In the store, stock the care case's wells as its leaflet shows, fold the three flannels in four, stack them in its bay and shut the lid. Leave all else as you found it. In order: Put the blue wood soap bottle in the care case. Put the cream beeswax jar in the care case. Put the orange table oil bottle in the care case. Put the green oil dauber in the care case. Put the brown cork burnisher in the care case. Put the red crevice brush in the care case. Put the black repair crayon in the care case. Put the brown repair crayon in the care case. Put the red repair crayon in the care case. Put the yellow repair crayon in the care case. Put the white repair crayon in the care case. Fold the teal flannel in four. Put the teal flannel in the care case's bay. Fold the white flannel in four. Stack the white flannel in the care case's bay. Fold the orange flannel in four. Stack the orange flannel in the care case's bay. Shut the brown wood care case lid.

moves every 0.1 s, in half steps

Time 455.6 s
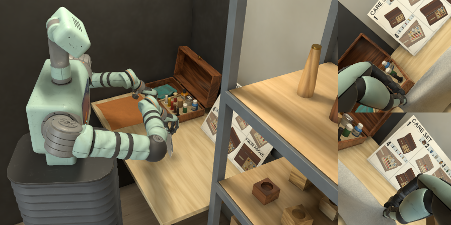C536 R505766583506600502591494541000t513532605i518541605m503538605e488717498 L482766632506600503409507459000t513468605i518458606m503462603e390741649

hold
hold
hold
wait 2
R505496491 L503496491
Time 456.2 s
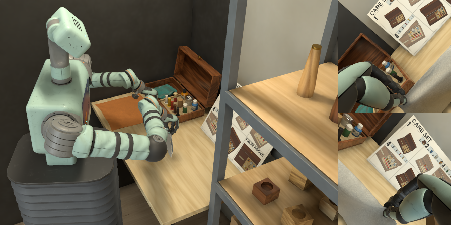C536 R505766583506600502591494541000t513532605i518541605m503538605e488717498 L482766632506600503409507459000t513468605i518458606m503462603e390741649

R513496481 L513496481501498498500
R519496475501498498500 L519496475
R525498470 L523498470
R526498469501498498500 L524496466503498499500
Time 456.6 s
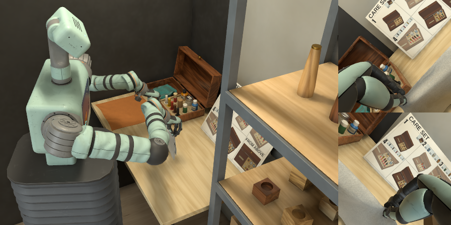C536 R509766579507600503590493542000t513532605i518541605m503538605e490716493 L486766628507600503410508458000t513468605i518458606m503462603e397745647

R526496467 L524496466e543520485
R529496465501498498500 L526496467501498498500
R528496467 L526496467
R528498467501498498500 L525496464
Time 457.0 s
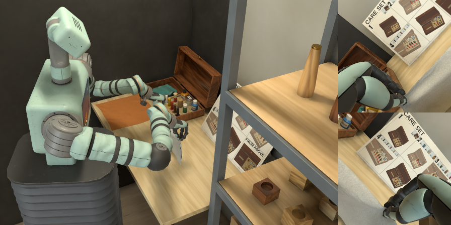C536 R516766572508600503590492543000t513532605i518541605m503538605e492715485 L492766620508600504410509456000t513468605i518458606m503462603e406750643

R528498467 L527496465501498498500
R527496465503500499500e507490468 L527498465
R527496465503498497500 L524498466501498498500
R526496467 L524496466
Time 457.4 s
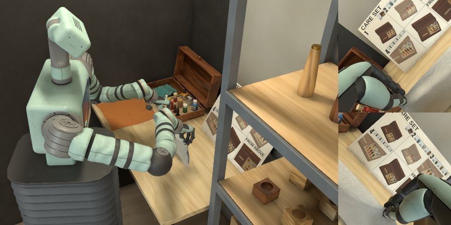C536 R522766565509599505589490544000t513532605i518541605m503538605e493714478 L498766613509599505411510455000t513468605i518458606m503462603e415754637

R524498466 L523496463501500496500
R523498463501500498500 L521498463
R522498461501500496500 L521498463501500496500
R522498461501500496500 L521498463e533504477
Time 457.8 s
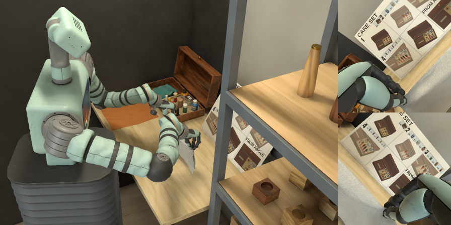C536 R528766557511599505589488545000t513532605i518541605m503538605e493713471 L504766605511599506412512455000t513468605i518458606m503462603e422757630

R521498463501500496500 L521498463501500498500e533502477
R521500463 L521498463501500496500e532504475
R521500463501500498500 L521500463e530504474
R521498463501500496500 L521500463501500496500e530504474
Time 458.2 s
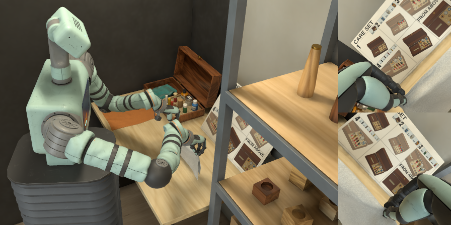C536 R533767549513599506588486545000t513532605i518541605m503538605e492712464 L509767597513599507412514455000t513468605i518458606m503462603e428758625

R521498463 L521498463e530502474
R521500463501500498500 L519498462501500498500e529500476
R521500463503500497500 L519498462501500496500e527498476
R515502461503500497500 L517504463501502496500
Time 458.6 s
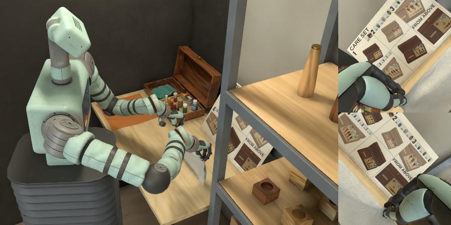C536 R538767541515599507588484545000t513532605i518541605m503538605e491711457 L514767589515599508412517455000t513468605i518458606m503462603e434758619

R509506461502500494500 L508510463502500494500
R497514465503500492500 L495514466503500492500
R482520471504500493500 L480518472503500492500
R470520477504500493500 L470518477503500492500
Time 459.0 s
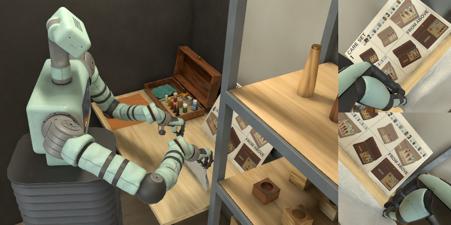C536 R538771533519598510587479544000t513531605i518541605m503538605e487714450 L514771582519598510413522455000t513468605i518458606m503462603e434760616

R465518480503500492500e479522474 L465518480504500493500
R464516481503500492500e479522476 L464518481504500493500
R464518481504500493500e475526475 L463518483504500493500
R463520483504500493500e474528476 L463518483503500492500
